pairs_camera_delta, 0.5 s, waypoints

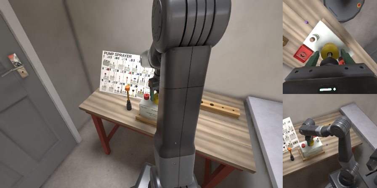R 94 14 742, 0 75 66, -91 28 -31, 73. Base. Camera 676, 0 -75 -66

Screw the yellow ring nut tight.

position x=+0 y=-1 z=+0 rotation rx=-0.6 ry=-44.6 rz=-38.6 | base forward=+0 left=+0 turn_left=+0.0
